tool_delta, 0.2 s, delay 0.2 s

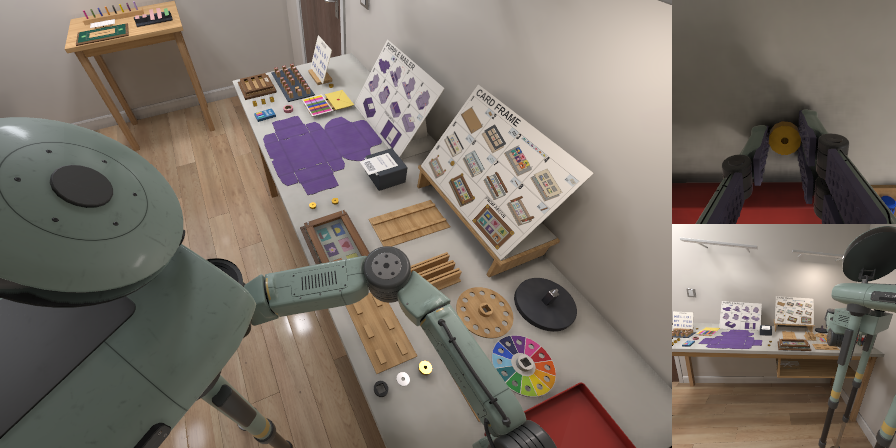R 265 899 75, 1 100 0, -36 0 93, 23. Base. Camera 920, -3 77 63, 100 4 0

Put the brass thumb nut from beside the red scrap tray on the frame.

R500500481500500500494 B500500500
